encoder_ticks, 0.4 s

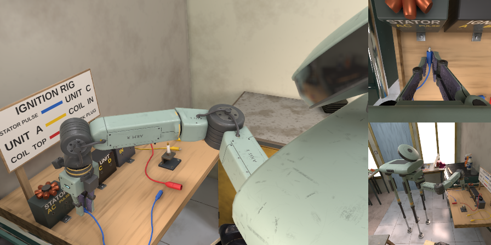R joints 30 100 -81 101 -87 89 49, 739 200 53, 19 8 -98, 39 -92 0, 12. Torso joints 605. Camera 64 336 648, 70 -52 -49, -62 -78 -6
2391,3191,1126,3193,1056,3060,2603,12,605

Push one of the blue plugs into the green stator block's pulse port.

2288,3196,1098,2995,1130,3148,2509,0,605
